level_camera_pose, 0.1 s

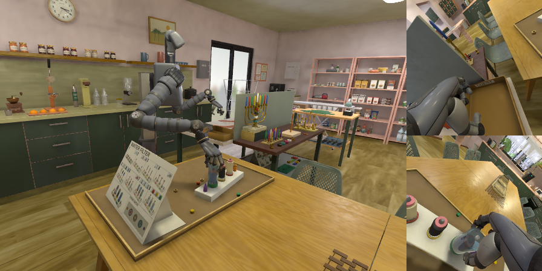R 66 448 1021, -1 100 0, 80 1 -60, 56, tips 15 11 124, 24 82 125, 7 82 125, -10 40 66, -22 39 59. L 136 343 1908, 0 100 0, -92 0 38, 28, tips 16 -17 107, 16 -77 108, 6 -44 74, -10 -41 66, -21 -39 59. Base. Camera 1361, 1 27 96, 100 -3 0
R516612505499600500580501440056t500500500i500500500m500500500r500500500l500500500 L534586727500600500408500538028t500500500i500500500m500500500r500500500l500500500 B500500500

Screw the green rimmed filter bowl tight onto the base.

R517612505500600500592500460046t500505500i499496500m500496500 Li500501500r500500499
